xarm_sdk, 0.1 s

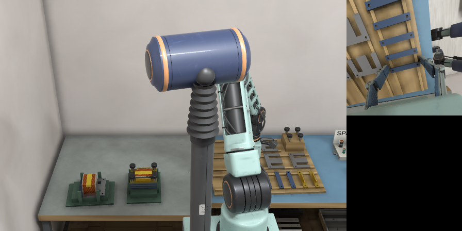R 442 -100 30, 0 0 -100, -100 2 0, 102. Base. Camera -963 244 1170, 85 -4 -52, -6 -100 -1
arm.set_servo_cartesian([442.5, -100.3, 30.4, 179.9, 0.0, -90.9])
arm.set_gripper_position(627)
base.move(0.0, 0.0, 0.0)

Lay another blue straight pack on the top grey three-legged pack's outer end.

arm.set_servo_cartesian([442.5, -100.3, 30.6, 179.9, 0.0, -90.9])
arm.set_gripper_position(528)
base.move(0.0, -0.1, 0.0)
